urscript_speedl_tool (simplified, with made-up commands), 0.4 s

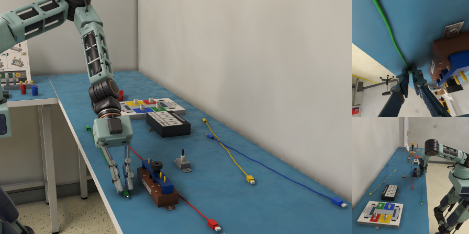R -119 457 874, 27 68 -68, 93 -1 37, 11. Base. Camera 479, 1 30 95, 100 -2 0

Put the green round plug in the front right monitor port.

speedl(in_tool([-0.023, 0.001, -0.031, 0.00, 0.00, 0.00]), a=5)
rq_move(255)
set_base([0.000, 0.000, 0.000])
